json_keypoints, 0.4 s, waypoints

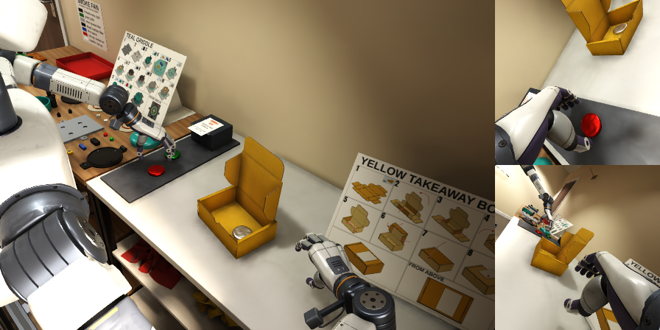R 526 -273 915, 16 57 -81, 23 78 59, 60, tips 15 9 124, 21 84 125, 4 84 126, -13 85 122, -28 87 109. L 430 342 877, 0 0 -100, -86 50 0, 75, tips 15 -2 125, 21 -92 125, 4 -92 125, -13 -92 122, -28 -94 108. Base. Camera 72 -609 1575, 50 64 -59, 81 -58 6
{"right": {"points": [506.7, -340.4, 1011.8, 516.9, -303.6, 891.3, 535.3, -241.6, 938.2], "thumb": [14.9, 9.2, 123.9], "index": [21.0, 84.0, 125.0], "middle": [3.8, 84.2, 125.5], "ring": [-12.8, 84.8, 121.7], "little": [-28.0, 87.1, 109.4]}, "left": {"points": [429.9, 341.5, 997.1, 389.5, 365.7, 877.0, 471.2, 317.9, 877.1], "thumb": [14.9, -2.2, 124.6], "index": [20.9, -91.8, 125.3], "middle": [3.9, -91.9, 125.2], "ring": [-12.5, -92.5, 121.6], "little": [-27.6, -93.7, 107.5]}, "base": [0.0, 0.0, 0.000]}

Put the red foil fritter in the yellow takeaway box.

{"right": {"points": [506.8, -340.4, 1011.8, 517.0, -303.7, 891.1, 535.4, -241.4, 938.2], "thumb": [14.9, 9.0, 123.9], "index": [21.0, 83.7, 125.1], "middle": [3.8, 83.4, 124.7], "ring": [-12.9, 84.4, 121.7], "little": [-28.0, 86.9, 109.5]}, "left": {"points": [432.2, 340.2, 944.4, 391.5, 364.4, 824.3, 473.4, 316.5, 824.5], "thumb": [14.9, -2.1, 124.6], "index": [20.9, -91.3, 125.2], "middle": [4.0, -91.4, 125.2], "ring": [-12.5, -92.7, 121.6], "little": [-27.2, -93.3, 107.5]}, "base": [0.0, -0.1, 0.000]}
